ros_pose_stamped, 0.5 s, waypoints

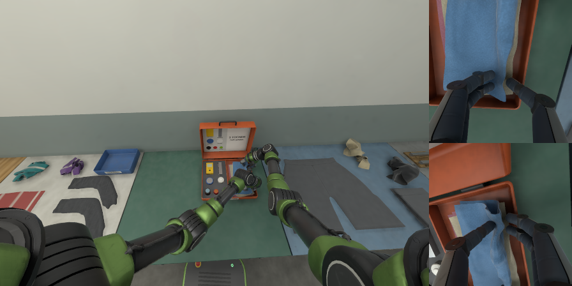R 684 -205 45, 17 12 -98, -5 -99 -13, 18, tips 0 -19 145, 12 17 147, -12 16 147. L 517 -205 43, 17 -2 -98, 8 -100 3, 18, tips 0 18 145, 12 -17 147, -12 -17 147. Base. Camera 114 1 912, 67 3 -75, 4 -100 0
right_pose: {position: {x: 0.6840, y: -0.2046, z: 0.0454}, orientation: {x: -0.994, y: 0.030, z: -0.083, w: 0.061}}
right_gripper: {position: 0.0182}
right_thumb: {thumb_x: 0.0000, thumb_y: -0.0186, thumb_z: 0.1454}
right_index: {index_x: 0.0115, index_y: 0.0172, index_z: 0.1468}
right_middle: {middle_x: -0.0115, middle_y: 0.0162, middle_z: 0.1465}
left_pose: {position: {x: 0.5167, y: -0.2052, z: 0.0434}, orientation: {x: 0.995, y: 0.042, z: 0.087, w: 0.011}}
left_gripper: {position: 0.0183}
left_thumb: {thumb_x: 0.0000, thumb_y: 0.0182, thumb_z: 0.1455}
left_index: {index_x: 0.0115, index_y: -0.0173, index_z: 0.1467}
left_middle: {middle_x: -0.0115, middle_y: -0.0170, middle_z: 0.1466}
base: {forward: 0.0000, left: 0.0000, turn_left: 0.000}

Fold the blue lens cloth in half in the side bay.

right_pose: {position: {x: 0.6835, y: -0.2048, z: 0.0576}, orientation: {x: -0.994, y: 0.030, z: -0.083, w: 0.061}}
right_gripper: {position: 0.0188}
right_thumb: {thumb_x: 0.0000, thumb_y: -0.0191, thumb_z: 0.1455}
right_index: {index_x: 0.0115, index_y: 0.0168, index_z: 0.1465}
right_middle: {middle_x: -0.0115, middle_y: 0.0167, middle_z: 0.1466}
left_pose: {position: {x: 0.5140, y: -0.1987, z: 0.0771}, orientation: {x: 0.994, y: 0.028, z: 0.104, w: 0.017}}
left_thumb: {thumb_x: 0.0000, thumb_y: 0.0181, thumb_z: 0.1454}
left_index: {index_x: 0.0115, index_y: -0.0172, index_z: 0.1468}
left_middle: {middle_x: -0.0115, middle_y: -0.0166, middle_z: 0.1467}
base: {forward: 0.0000, left: 0.0002, turn_left: 0.000}
